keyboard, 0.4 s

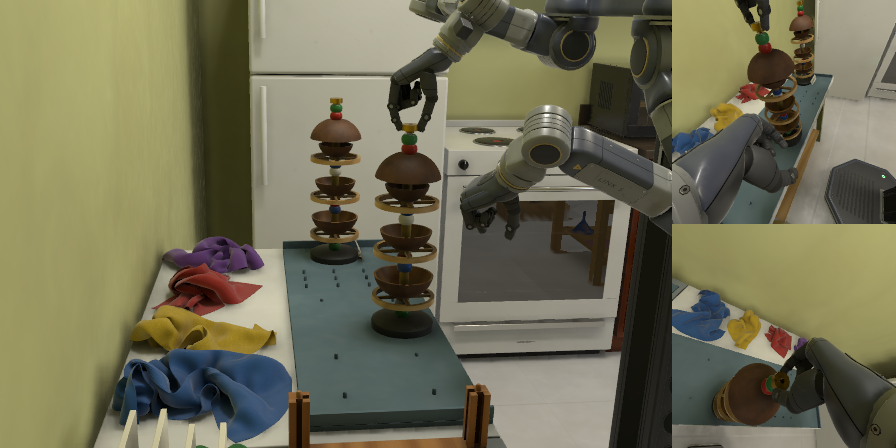R 137 196 1314, -1 100 -1, -98 0 20, 11, tips 14 29 125, 15 66 125, 7 44 63, -10 41 57, -22 42 52. L 270 348 1166, 26 91 34, 79 0 -62, 19, tips 15 -23 125, 16 -71 125, 6 -43 74, -10 -40 66, -22 -39 60. Base. Camera 601, 0 28 96, 100 -1 0

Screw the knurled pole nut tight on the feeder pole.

R> s1 e9 z3 thumb -3 -21 5 index -2 20 5 middle 0 0 1 L> x1
